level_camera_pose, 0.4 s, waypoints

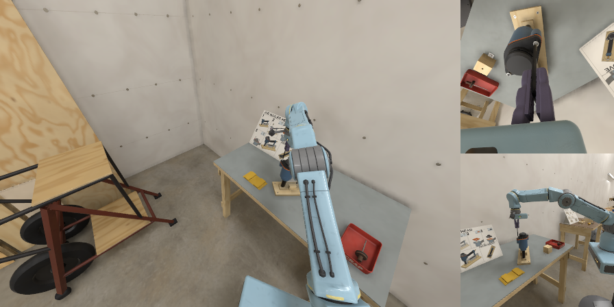R 297 484 645, 1 100 -1, -8 1 100, 4. Camera 1583, 0 63 78, 100 0 0
R574621411501600499492501600004

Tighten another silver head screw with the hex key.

R570620406500600498446501584000
